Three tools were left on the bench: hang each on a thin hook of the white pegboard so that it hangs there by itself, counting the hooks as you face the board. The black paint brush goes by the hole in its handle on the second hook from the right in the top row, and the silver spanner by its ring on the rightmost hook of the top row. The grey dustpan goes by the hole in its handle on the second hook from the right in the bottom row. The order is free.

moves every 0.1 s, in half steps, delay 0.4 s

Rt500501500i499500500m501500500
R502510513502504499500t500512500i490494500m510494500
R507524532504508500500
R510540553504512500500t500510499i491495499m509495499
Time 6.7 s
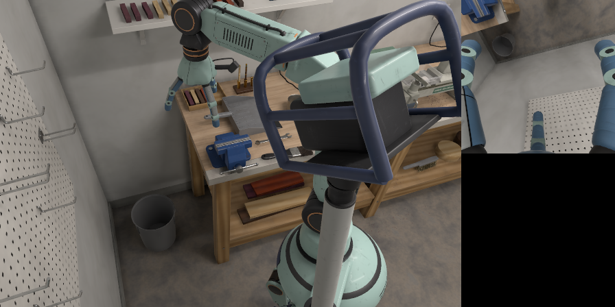C546 R480655437500600500456500410142t500418647i571541647m429541647e554612398

R513548567506516499500t500507499i491495499m509495499
R515556575508520498500t500506500i490495500m510495500
R516560582511522499500t500505500i490494500m510494500
R516562583511520499500t500506500i489494500m511494500
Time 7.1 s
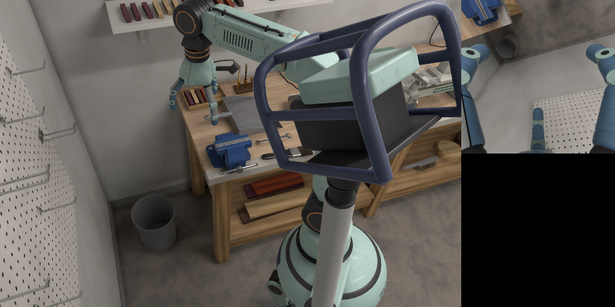C546 R481658442501600502453502412125t500429647i561535647m439535647e554612398

R516562583511520499500t500507500i490494500m510494500
R515562584510522497500t500508500i490494500m510494500
R515562586511522499500t500508500i490494500m510494500
R515562586513522498500t500509500i490494500m510494500
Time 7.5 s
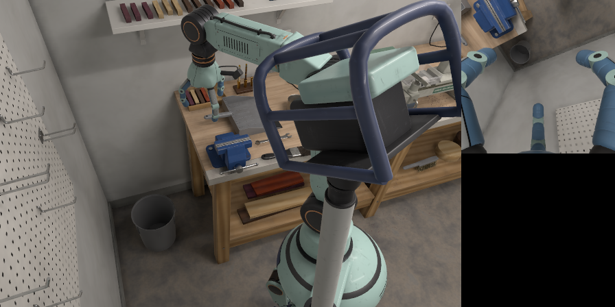C546 R484671459502600507440507420104t500437647i550529647m450529647e551613401

R516564583513522498500t500509500i490494500m510494500
R514564582511522499500t500511500i496497500m504497500
R515562584511520499500t500512500i496498500m504498500
R515562586511520499500t500511500
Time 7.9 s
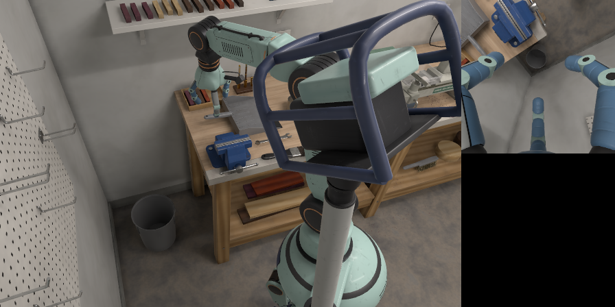C546 R487684477505599513429512431078t500446646i538522647m462522647e546615407

R515564586511522499500t500508498i486492496m514492496
R515564584511522499500t500504500i499499500m501499500
R514562582511522499500t500509498i490494497m510494497
R515562584513522498500t500500501i506503502m494503502
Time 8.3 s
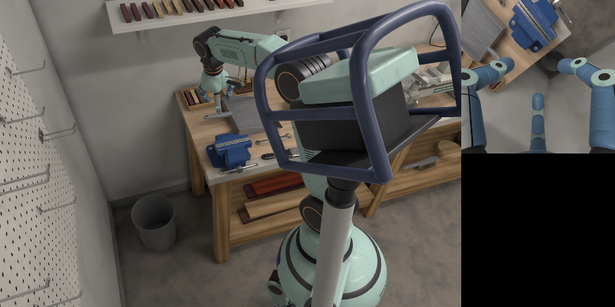C546 R490698496508598519419518444059t500460647i531518647m469518647e540618417

R515564584511520499500m495503501
R515564584511520499500
R515564586511522499500
R513564585511522499500i501501500
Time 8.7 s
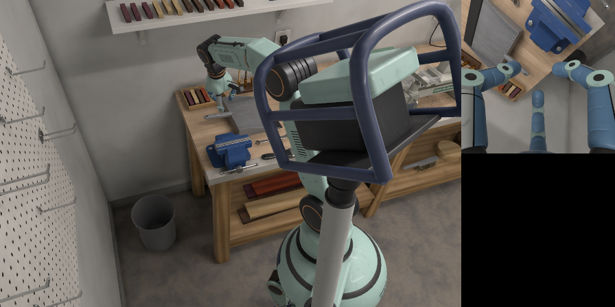C546 R494711514513596524411522460040t500469645i523513645m477513645e534625429

R514564582511520499500
R513566581511518499500
R513570581511518499500
R513574576511518499500
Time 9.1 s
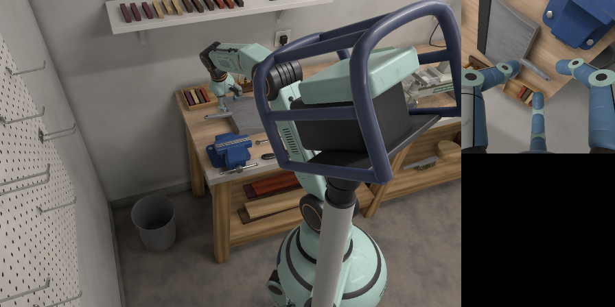C546 R497725533518595527406525476052t500466646i530517647m470517646e529636443

R511574568511514499500
R509568560510512502500
R508560552508510503500
R506550539507508501500
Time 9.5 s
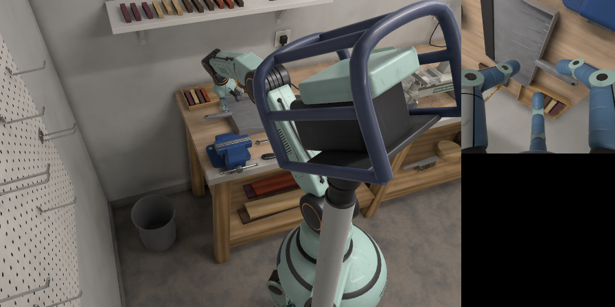C546 R501740550523592531404527491053t500466646i530517647m470517646e525652457

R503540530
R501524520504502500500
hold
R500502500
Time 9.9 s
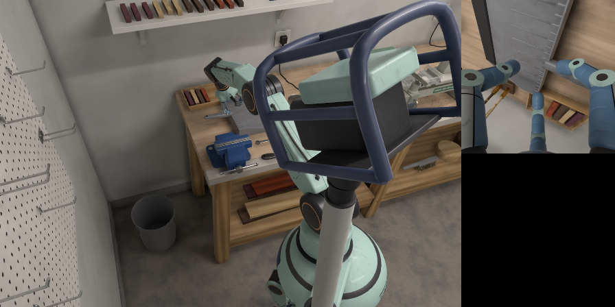C546 R503754562525591533404526501053t500466646i530517647m470517646e524668467

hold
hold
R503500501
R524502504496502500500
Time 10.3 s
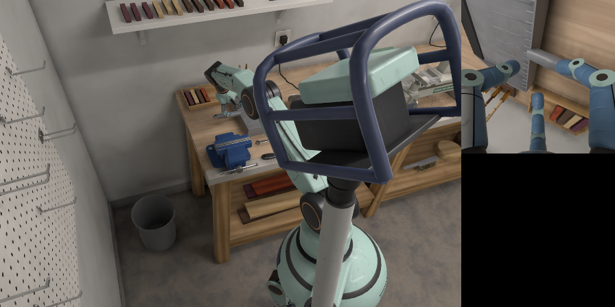C546 R503758566526590535404526504053t500466646i530517647m470517646e523675470

R546504507493502499500
R551506508493502499500
R544506507495502498500
R525510506
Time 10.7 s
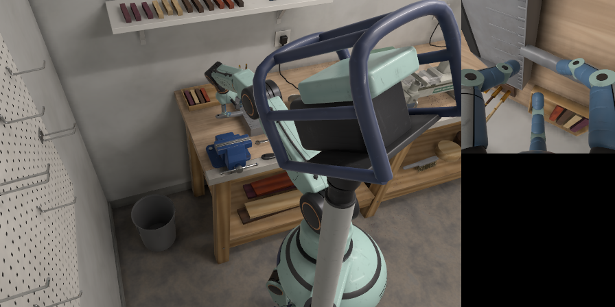C546 R504758566526590535404526503053t500466646i530517647m470517646e523675470

R506516504
R500522504
R498528505
R496532506
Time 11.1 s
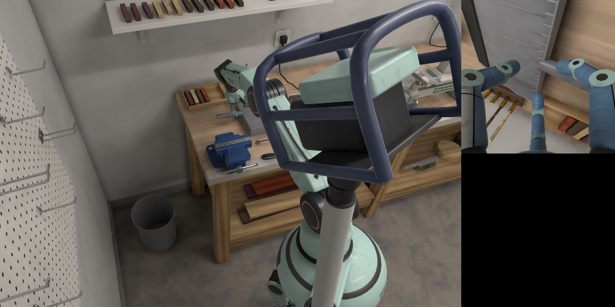C546 R514759567527591530404527504053t500466646i530517647m470517646e528675472

R496536506
R497532508
R498530505
R498524505
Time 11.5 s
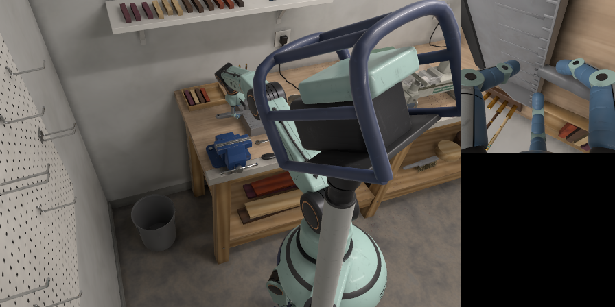C546 R514765568527591530404528504053t500466646i530517647m470517646e528679474

R499516503500500500500
R499510503
hold
R500500500
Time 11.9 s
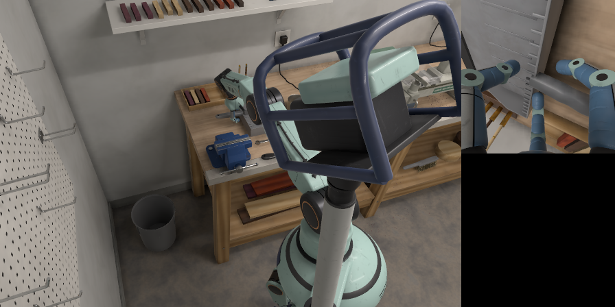C546 R513772570528591530404528504053t500466646i530517647m470517646e527686475

hold
Rt500505500i495497500m504498500
hold
Rt500505500m504498500
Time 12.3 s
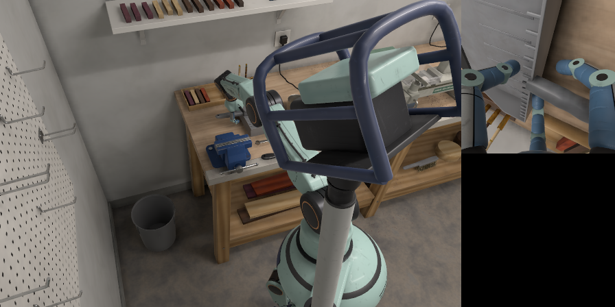C546 R513773570528591530404528504053t500466646i530517647m470517646e527688476

Rt500505500i495497500m504498500
Rt500505500i495497500m504498500
Rt500505500i495497500m504498500
Rt500505500i495497500m504498500
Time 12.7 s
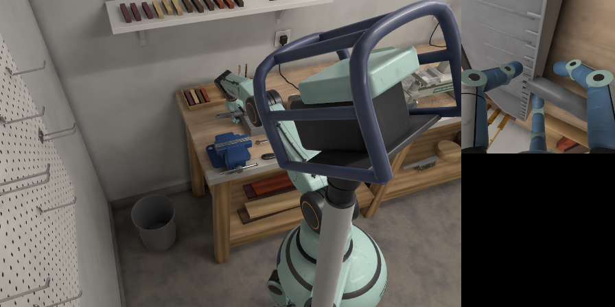C546 R513773570528591530404528504045t500470646i526515647m473516646e527688476

Rt500505500i495497500m504498500
Rt500505500i495497500m504497500
Rt500505500i495497500m504497500
Rt500505500i495497500m504497500
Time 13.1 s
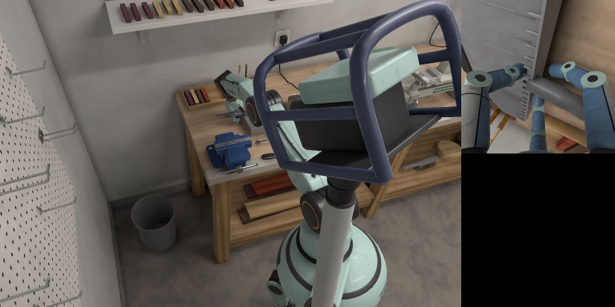C546 R513773570528591530404528504034t500476646i521512647m477513646e527688476

Rt500505500i499500499m504497500
Rt500505500m504497500
Rt500501500i498499499m501499500
Rt500512494i481489490m515490491
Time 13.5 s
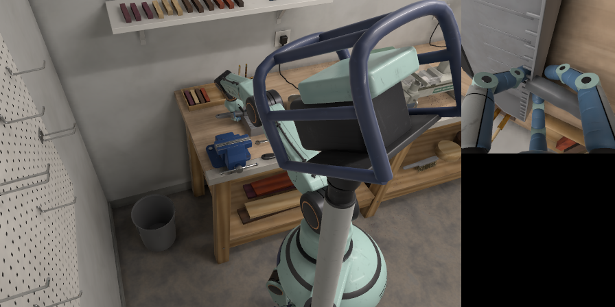C546 R513773570528591530404528504022t500482646i516509647m482511647e527688476

Rt500523485i467481477m529482478
Rt500531477i461478464m537477465
R500492500i472482473m527480474
R500484500t500529478i474481475m528481472
R500476500t500529479i475481476m528481473
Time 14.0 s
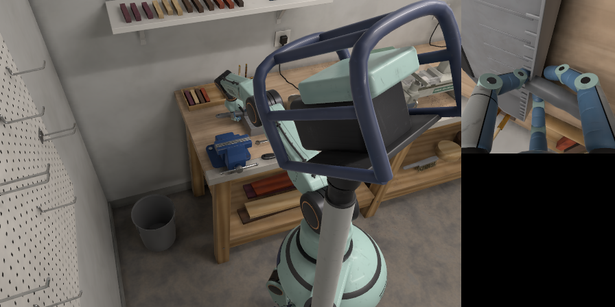C546 R513773570528591530404528504016t500486647i514508646m485510647e527688476

R500470500
R499458498
R499450498i476480476
R500448500
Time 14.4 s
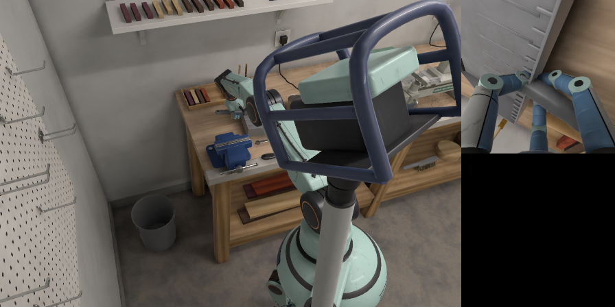C546 R513772570527592530404527504001t500490644i503505642m493506642e528687476

R500452500t500529478i477479477
R500458500
R500468500
R502482499
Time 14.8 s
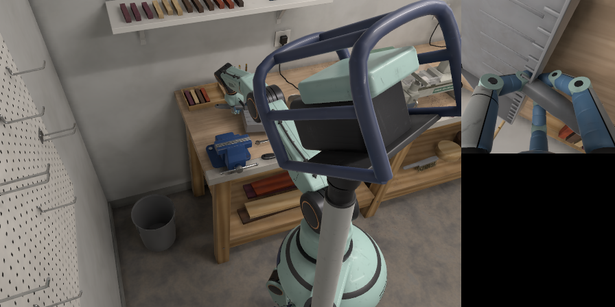C546 R513764570527592530404527504001t500490644i503505642m493506642e528682474

Rt499529478i478478477
hold
R500498500501500497500
Rt499530477i479477478
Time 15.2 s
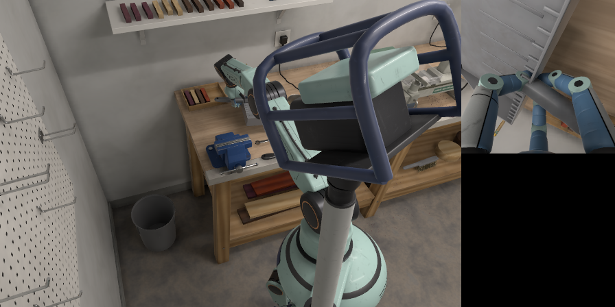C546 R513755570527592530404527504001t500490644i503505642m493506642e528678473

hold
R497496499
R493474495t499530477
R488448488t499530477i480476479
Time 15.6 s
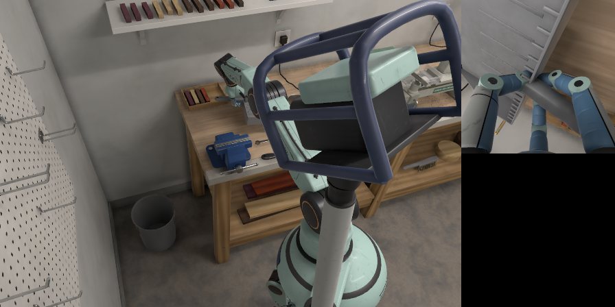C546 R513754570527591530404528504001t500490644i503505642m493506642e528678473

R477428480499500498500t498531476
R466422472t498531476
R448424463500500500500t498530476i481476479
R436432456498498501500t498530477
R425446448496498502500t498530476
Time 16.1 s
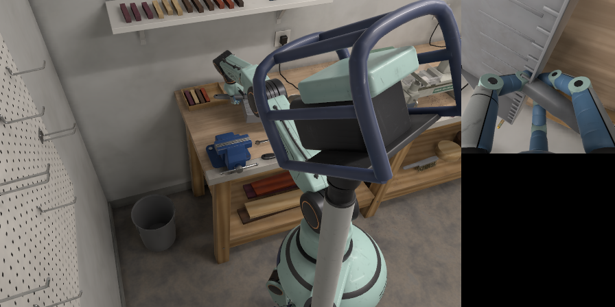C546 R512749569527591530404527504001t500490644i503505642m494506642e528674472

R423458444t498531476i482475480
R423458438497498504500t498531476
R424456432498498505500t498530476
R434452430498498505500t498530476i483475481
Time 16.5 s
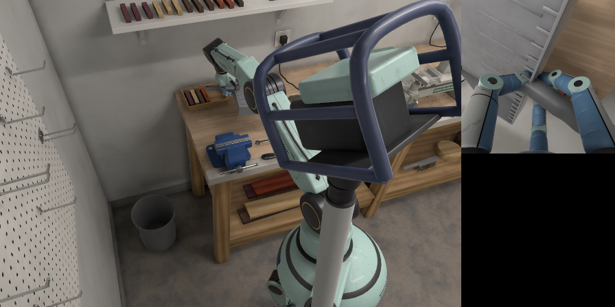C546 R501733561526592530404527503001t500489644i503505642m494506642e524666466

R442450426495498504500t498530476
R450448422495498504500t498530476i484475481
R455446417496498506500t498531476
R460442415496496506500t498531476i484475482
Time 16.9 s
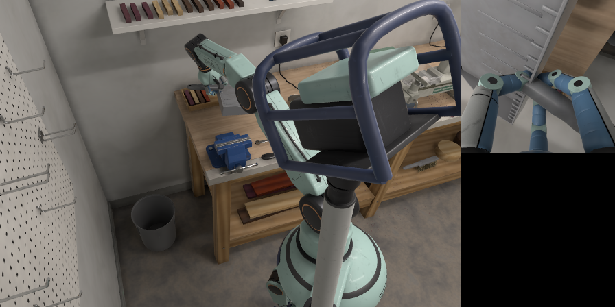C546 R485724548523593529403523502001t500489644i503504642m494506642e518659458

R463442416496496506500t498531476
R464444417496496506500t497531475i485474482
R464444417495498507500t497531475
R464442417495498507500t497531475i486474483
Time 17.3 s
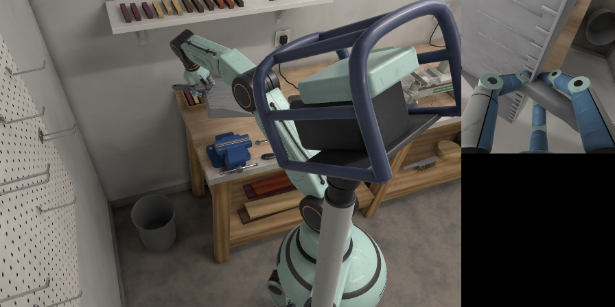C546 R473713531518595527402519500001t500489644i504504642m494506642e517648447

R465442415496496506500t497531475
R463444416496496506500t497531475
R463444416496498506500t497531475i487474484
R464444417495498504500t497531475
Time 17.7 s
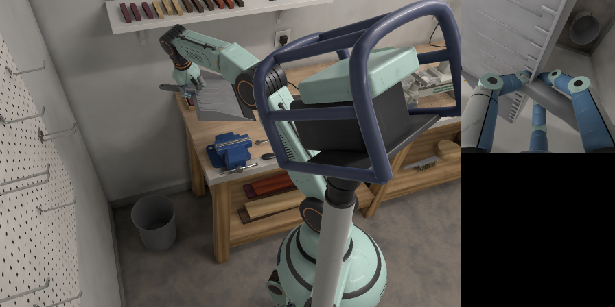C546 R465701513512596525401513496000t500489644i504504642m494506642e519637436

R464444417495496504500t497531474
R463444416495496507500t497531474
R463444416495498507500t497531474i487474484
R463442416496498506500t497532474
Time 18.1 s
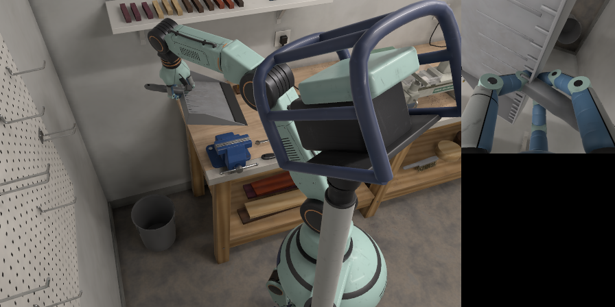C546 R457689494505597523400507494000t500489644i504504642m494506642e521630426

R464444417496496506500t497532474i488474484
R465446415496496506500t497532474
R468448413496496506500t497532474
R473452409496498506500t497532474
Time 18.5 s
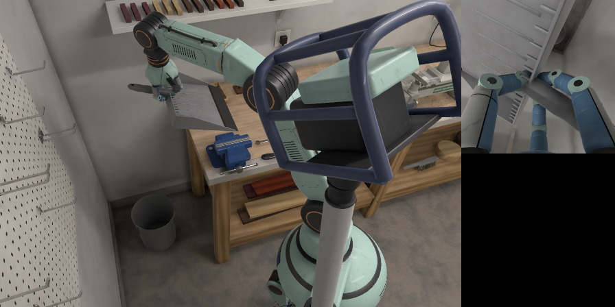C546 R449677476500598520400501492001t500489644i504504642m494505642e522627418

R479458403496498506500t497532474
R485464401496496506500t497532474i488474485
R490468398496496506500t497532474
R494472398495498504500t497532474
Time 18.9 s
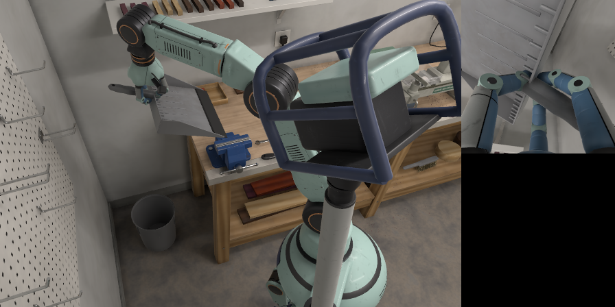C546 R441665457494598518401496489000t500489644i504504642m494505642e522625412

R498476396497498504500t497532474i487473483m528484474
R500478395498498505500t497532474
R500478395496498506500t497532474m528484473
R500476395495498504500t497532474i487474484m527482473
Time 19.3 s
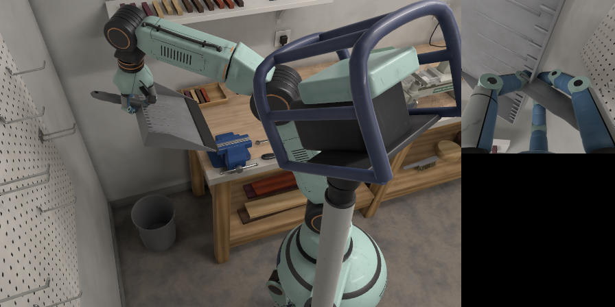C546 R437657436488598516401490487001t500489644i504504643m494505642e525622405

R500480400497496504500t497532474
R499482411497496504500t497532474
R500484422497498504500t497532474
R500486440t497532474
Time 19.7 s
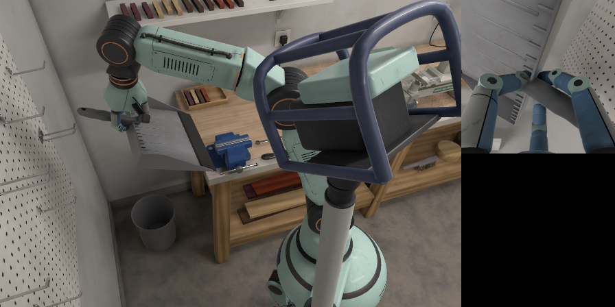C546 R437652413483598515402485486001t500489644i505504643m495506642e529619398

R499490453498498501500t497532474
R500496473t497532474
R501498493t497532474
Rt497532474
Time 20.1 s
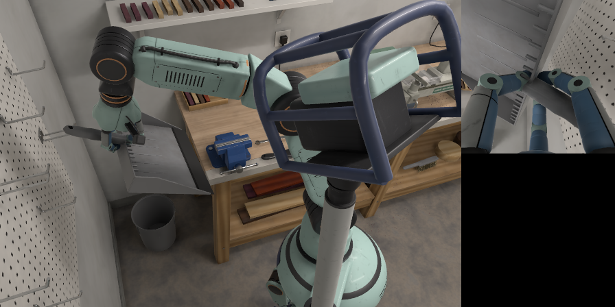C546 R437648393480597513403482485001t500489644i505504643m495506642e530618393

Rt497532474
R500500500t497532474
R500508500t497532474e500510500
R502524499t497532474e500526500
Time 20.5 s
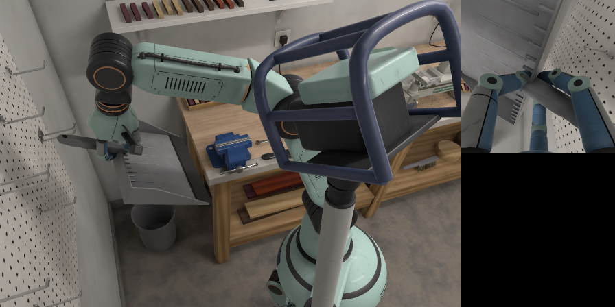C546 R437647387479597512403481484001t500489644i505504643m495506642e530619392

R502538499499500498500t496532474i486473483m528484473e497546499
R504544498t497532474i487474484m527482473e497552499
R502546499t496532474i486473482m528484473e500548500
R498542501t496532474i486473483e500544500
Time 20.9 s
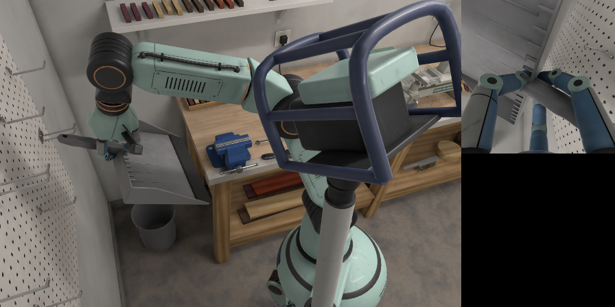C546 R437648387479597512403481484001t500489644i505504643m495506642e530619392

R499534503t496532474e497542499
R500530500t496531474m528483472e497542499
R502532499t496531474i487474483e497540499
R500534500t496531474e497540499
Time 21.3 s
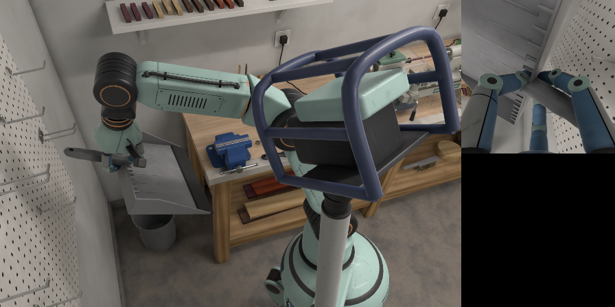C546 R437658387479597511403481484001t500489644i505504643m495506642e530629392

R500534500t496531475i487474484e497540499
R500536500t497532474m527482473e500538500
R500534500t497532474e500538500
R500532500t497532474e498538501
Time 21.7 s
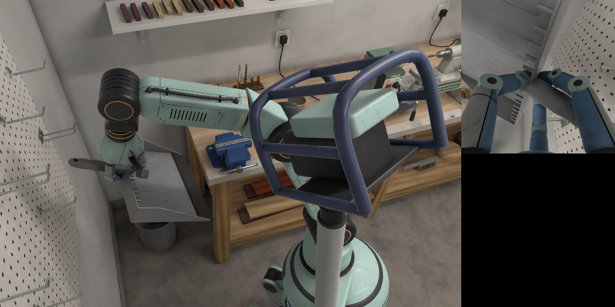C546 R437666387479597511403481484001t500489644i505504643m495506642e530637392

R500534500t497532474e500538500
R502528499t497532474e498538501
R502516499502500499500t497532474e496534500
Rt497532474e497518499
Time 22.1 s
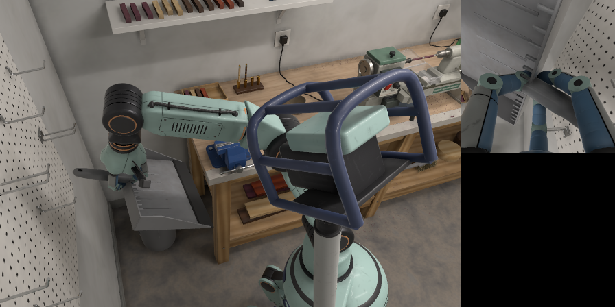C546 R437674387479597511403481484001t500489644i505504643m495506642e529645392

Rt497532474
Rt497532474
Rt497532474
Rt497532474
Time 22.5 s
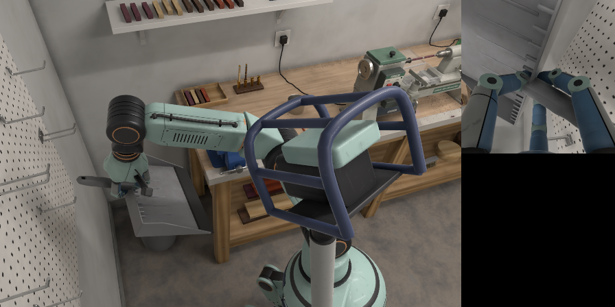C546 R437679387478597511403480484001t500489644i505504643m495506642e529653392

R498502496500502500500t497532474
R495510489498504501500t497531474
R491516482498506501500t496531475i487474483m528484473
R488518479496508502500t496531474m528484472
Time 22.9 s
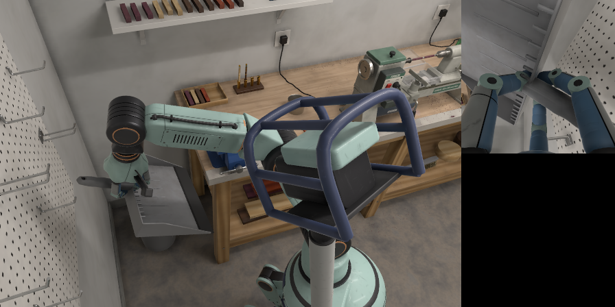C546 R437680387479597512403481484000t500489644i505504643m495506642e529653392

R489518481496506502500t496531474
R492516488t496531475i487475485m527482473
R495512494500502500500t496531475
Rt496531475
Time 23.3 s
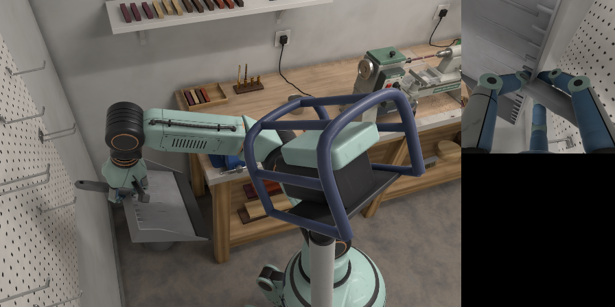C546 R435682384478597511403479488001t500489644i505504643m495506642e529653391

Rt496531475i486473483m528484473
Rt496531475
Rt496531475i485473482m527484473
R498500501499500498500t496531475i484474481
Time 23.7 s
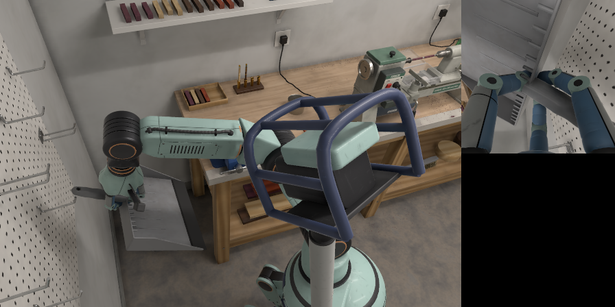C546 R433685382477597511403478490001t500489644i505504643m495506642e528653391

R496502502497500499500t496531475
R496506502496500500500t496531475m526483473
R497508499t496531475
R496508497t496531475
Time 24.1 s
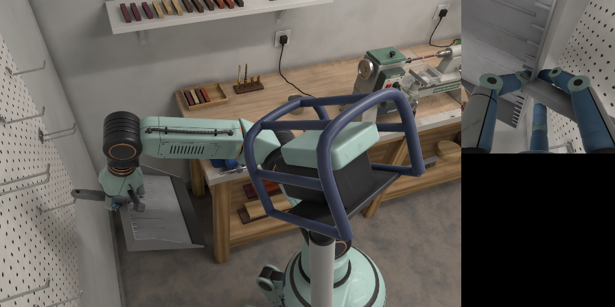C546 R433685382477597511403478491001t500490644i507504644m497506642e528653391

R495510498t496531475
R495510498t496531475m526483472
R496508497t496531475m526482472
R496508497t497531475
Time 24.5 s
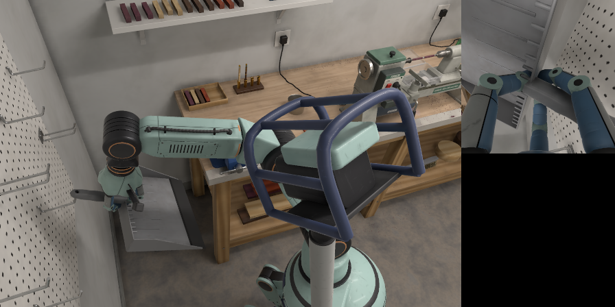C546 R432687382477597508403477491001t500490644i507504644m497506642e528653391

R496510497t497531476i484474481
R495510498t497530476
R496506500t497530476
Rt497530476
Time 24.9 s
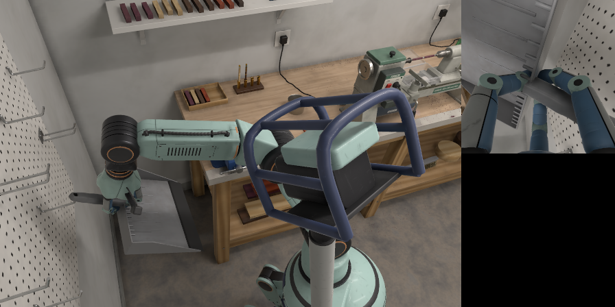C546 R431689381477597508403477491001t500490644i507504644m497506641e527654391

R500500500t497531476i484475482
Rt497530476m525482471
Rt497530476
R499504498500500500500t497530476m525481471
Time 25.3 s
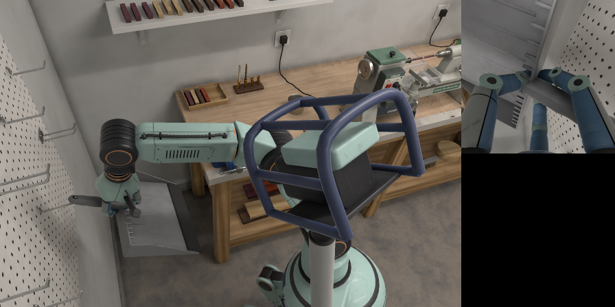C546 R430691381477597508403477491001t500489644i507504644m497505641e527654391

R491516495495500509500t497530476
R481528494494500519500t497530476
R479526493493500526500t497531476
R479522493492500529500t497531476
R479518493490500529500t497531476
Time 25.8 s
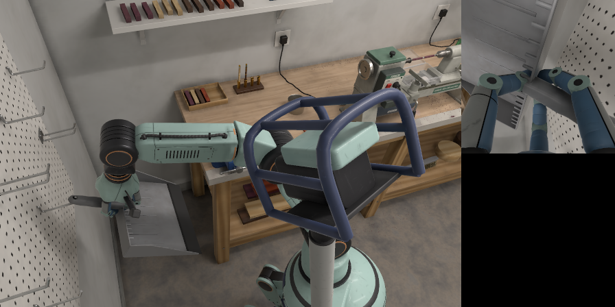C546 R430691381476597508403477491000t500489644i507504644m497505641e527654391

R476516492490500529500t497531476
R475516490490500529500t497531476
R473514491490500529500t497531477m524481472
R473512491490500529500t497531476
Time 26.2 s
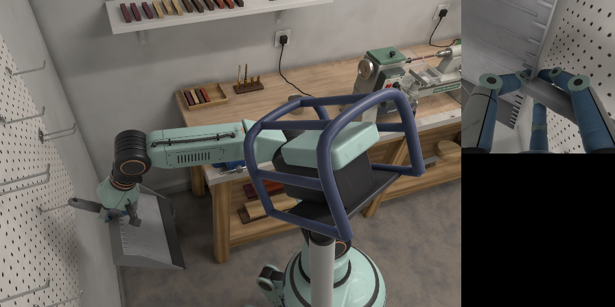C546 R425697379459591502409459493000t500489644i507504644m497505641e535650394

R473510491490500529500t497531476
R475508490491500527500t497531476
R476506492492500524500t497531476
R479504493493500521500t497531476i484477483
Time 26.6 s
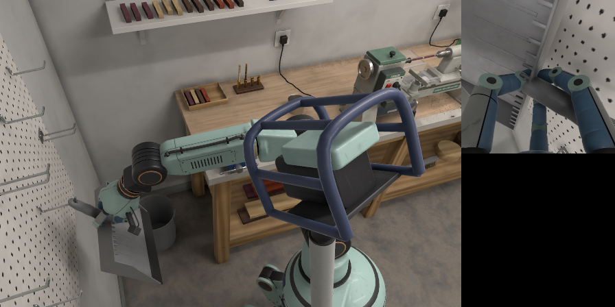C546 R419701377439579496421439497000t500489644i508503645m497504641e542648396

R483502493494500519500t497531476
R481502494496500515500t497531476
R476502492497500513500t497531476m523481472
R472502489496500511500t497531476
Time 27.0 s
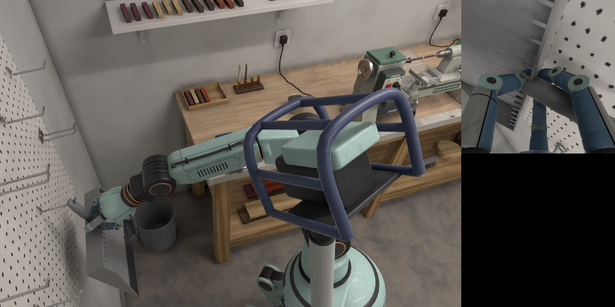C546 R412702375424564490435424503000t500489644i508503644m498504640e544647396

R474502488495500509500t497531476
R486500494498500505500t497531476
Rt497531476
Rt497531476
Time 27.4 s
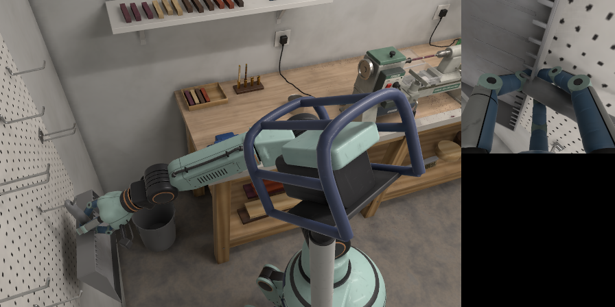C546 R407703373417554488445417506000t500489644i508503644m498504640e542648396

Rt497531476m523480472
R500500500t498522486i487486490m517487484
Rt500505497i497496498m504496497
Rt500498500i501500500m499501500
